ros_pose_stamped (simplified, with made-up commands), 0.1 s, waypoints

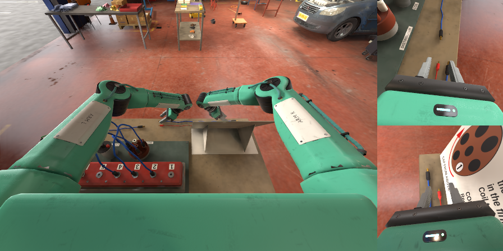R 668 -243 75, -12 -74 -66, -98 0 18, 44. L 664 175 80, -3 74 -67, 100 4 0, 44. Base. Head 0 53. Camera 133 -1 709, 60 0 -80, 0 -100 0
right_pose: {position: {x: 0.6675, y: -0.2425, z: 0.0751}, orientation: {x: 0.669, y: -0.618, z: 0.229, w: 0.343}}
right_gripper: {position: 0.0443}
left_pose: {position: {x: 0.6639, y: 0.1746, z: 0.0801}, orientation: {x: -0.632, y: -0.659, z: -0.282, w: 0.295}}
left_gripper: {position: 0.0443}
base: {forward: 0.0000, left: 0.0000, turn_left: 0.000}
head: {pan: 0.000, tilt: 0.919}

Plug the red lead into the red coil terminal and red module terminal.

right_pose: {position: {x: 0.6661, y: -0.2479, z: 0.0628}, orientation: {x: 0.664, y: -0.613, z: 0.237, w: 0.355}}
left_pose: {position: {x: 0.6660, y: 0.1799, z: 0.0604}, orientation: {x: -0.640, y: -0.643, z: -0.300, w: 0.297}}
base: {forward: 0.0006, left: -0.0006, turn_left: 0.000}
head: {pan: -0.005, tilt: 0.917}
